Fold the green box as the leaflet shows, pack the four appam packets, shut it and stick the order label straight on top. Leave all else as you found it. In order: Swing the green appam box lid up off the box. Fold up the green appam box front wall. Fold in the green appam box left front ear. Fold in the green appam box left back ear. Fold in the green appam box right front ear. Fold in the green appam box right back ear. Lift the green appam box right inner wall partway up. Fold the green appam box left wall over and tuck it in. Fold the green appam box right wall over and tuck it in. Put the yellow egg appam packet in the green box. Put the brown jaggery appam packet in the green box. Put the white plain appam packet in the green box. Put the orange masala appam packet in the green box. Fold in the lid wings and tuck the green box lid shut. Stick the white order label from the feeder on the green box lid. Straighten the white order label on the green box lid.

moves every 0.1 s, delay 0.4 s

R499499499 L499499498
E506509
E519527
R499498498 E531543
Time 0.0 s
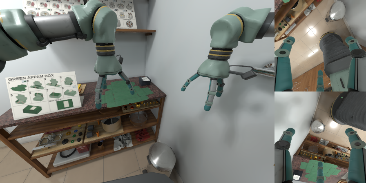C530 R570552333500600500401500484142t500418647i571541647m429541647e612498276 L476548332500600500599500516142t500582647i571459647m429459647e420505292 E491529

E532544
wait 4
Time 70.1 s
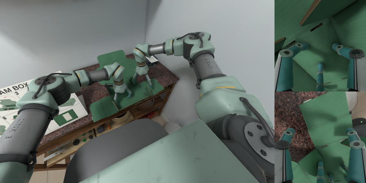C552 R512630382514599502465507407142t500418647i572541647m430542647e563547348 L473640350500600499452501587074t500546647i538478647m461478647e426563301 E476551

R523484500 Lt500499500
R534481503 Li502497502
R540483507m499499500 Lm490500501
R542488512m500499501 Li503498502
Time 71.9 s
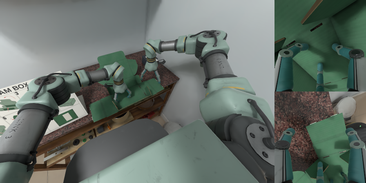C552 R530625387513599502465507407142t500418647i572541647m428541646e575544345 L473640350500600499452501587073t500545647i538478647m461477647e426563301 E476551

Li505497501
Lm488500501
hold
R510502494500502502500e512499496 Li505497502
R529508483500505506500
R548513473500509510500 Lt500501500
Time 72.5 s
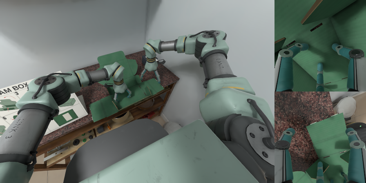C552 R529625388513599502465507407142t500418647i572541647m428541646e575544345 L473640350500600499451501587073t500545647i539477646m461477646e426563301 E476551

R559517466500511513500
R563518463500511514500 Lm490500502
R563519463500511514500
R563519463500511514500 Li505497502
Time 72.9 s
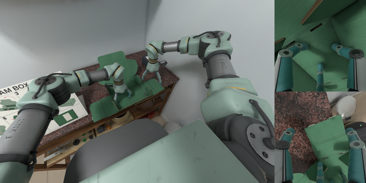C552 R534627385510599502462506408142t500418647i571541647m428541646e578545344 L473640350500600500452501587074t500545646i539477646m460477646e426563301 E476551

R563518463500512514500 Lm490499502
R563519463499512514500
R563521463499511514500 Lt500499500
R552530469500509512500
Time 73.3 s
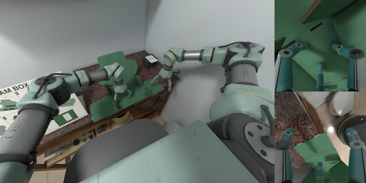C552 R553633374496600502451500413142t500418647i572541647m428541646e602549332 L473640350500600499452501587074t500545646i539478646m461478646e425563301 E476551

R535546480500506508500
R511548500
R489537525
R478511535e473503537 Lm490498502
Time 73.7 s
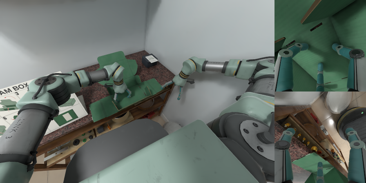C552 R572639363481598503442491419142t500418647i572541647m428541646e621554313 L473640350501600499451501587074t500545646i539478646m461478647e425564301 E476551

R479482529
R484460515500500498500 Lt500501500
R486447505500500497500 Lm491498501
R483443499500499496500 Lm491497501
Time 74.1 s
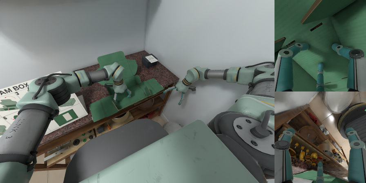C552 R575653364476597503439488422142t500418647i572541647m428541646e623557311 L472640350501600499451501587074t500545646i539478646m460478647e425564301 E476551

R479443497500498494500m494500498 Lm491495501
R474445495499497492500m493500498
R470447494499496490500m492501497 Lm491494502
R466450493499496490500m491501497 Lm491493502
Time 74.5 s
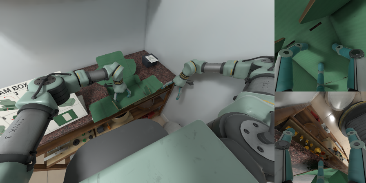C552 R570642369477597503439488421142t500418647i571541647m433541648e620554315 L472640350501600500451501587074t500545646i539477647m461480647e425563301 E476551

R462453493499496490500m489501496 Lm491492502
R458457493499496491500m488501496 Lm491491502
R453463492499496492500m488501495e468478530 Li504498502
R449470490500495494500m488501495e465478530
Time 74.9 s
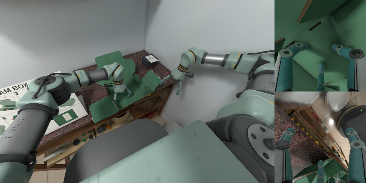C552 R563626367485599502442493419142t500418647i571541647m434540649e619550316 L472640351500600499451501587073t500545646i539477647m460481646e425563301 E476551

R447477487500495496500 Lm492489501
R456485486m497502498 Lm492488501
R471491490500497499500m499502499 Lm492488501
R496498497499500500500m500502500 Lm493488501
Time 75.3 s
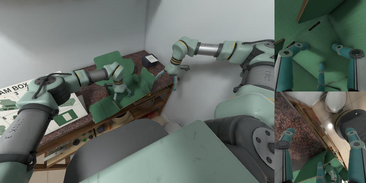C552 R551613365494600501445497416142t500418647i571541647m426540646e612545323 L472640351500600500451500587074t500545646i539477647m460482646e425563301 E476551

R523505505499502500500m501502500 Lm495489501
R544513510500504501500m502502500 Lm496489501
R554522511500505504500m504501501
R555531511501506506500m503501501 Lm497490501
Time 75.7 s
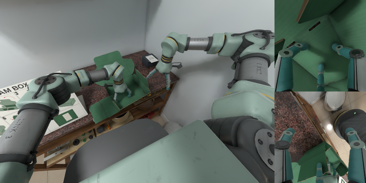C552 R539609362497600501449499414142t500418647i571541647m424540645e604540330 L473640350500600499450501587075t500545646i539477647m458479646e426563301 E476551

R551539510501506509500m503501501 Li504499501
R546546509501506510500m502500501 L499500495i504499502m498491502
R540551508501506511500m502499501 L499480494m498492502
R532544506502505509500 L499459493m499493502
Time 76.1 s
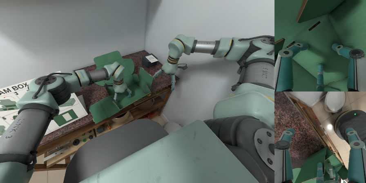C552 R551613365494600500445497416142t500418647i571541647m426542645e609543325 L473640350500600499450500587076t500545646i539477647m458476646e426563301 E476551

R520528503 L499439495i501499500m502500500
R510512500 L500429494i497501498m504507499
L499428494i496501498m504508498
L499440495
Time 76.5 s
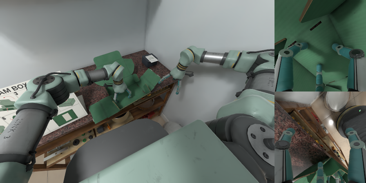C552 R564628367483599501441491420142t500418647i571541647m429542646e618550316 L472638349500600499451501587082t500545646i542477648m457469648e425562300 E476551

L500461497m501503499
hold
L500493498
hold
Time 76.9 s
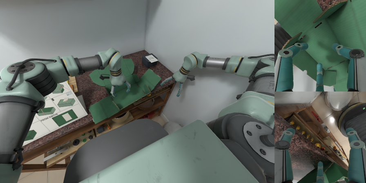C552 R568633368480598503439490421142t500418647i571541647m429541647e621552313 L472617348500600501451499587075t500545646i540477647m460475647e421549300 E476551

hold
hold
hold
hold
